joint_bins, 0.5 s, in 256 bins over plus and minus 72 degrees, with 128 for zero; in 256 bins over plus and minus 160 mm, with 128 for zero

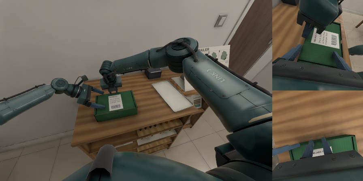R joints 99 4 -116 70 -91 61 -111, 585 2 86, 34 0 -94, -1 -100 0, 28. L joints 71 39 -82 79 120 -55 -68, 532 74 84, 2 -76 -65, -100 0 -3, 105. Torso joints 365. Base. Head -15 42. Camera 109 -22 499, 72 -19 -67, -26 -97 0

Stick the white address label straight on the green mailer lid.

135 133 131 135 131 132 127 77 135 133 130 136 125 123 136 154 128 128 128 128 128 128
